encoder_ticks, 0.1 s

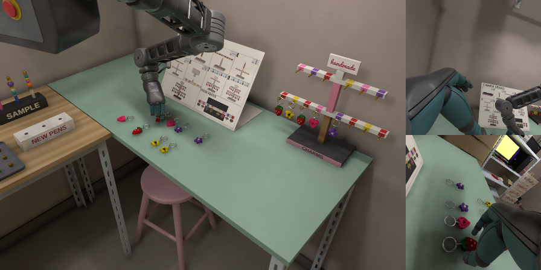R joints 53 21 -104 84 75 -95 -150, 318 -128 23, 0 0 -100, -75 -67 0, 22, tips 15 21 124, 15 73 125, 6 43 74, -10 40 66. L joints -53 4 40 140 109 -69 -29, 242 254 328, 15 -84 -52, -92 7 -38, 96, tips 15 12 123, 21 -106 124, 4 -106 125, -13 -107 122. Torso joints 515. Base. Camera -551 -703 724, 72 33 -61, 41 -91 0
2652,2287,870,3000,2897,973,339,22,15,21,124,15,73,125,6,43,74,-10,40,66,1451,2096,2501,3640,3291,1261,1718,96,15,12,123,21,-106,124,4,-106,125,-13,-107,122,515,0,0,2048

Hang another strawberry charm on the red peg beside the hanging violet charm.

2646,2282,867,2983,2891,981,331,23,15,21,124,15,73,125,6,43,74,-10,40,66,1451,2096,2501,3640,3291,1261,1718,96,15,12,123,21,-106,124,4,-106,125,-13,-107,122,515,0,0,2048
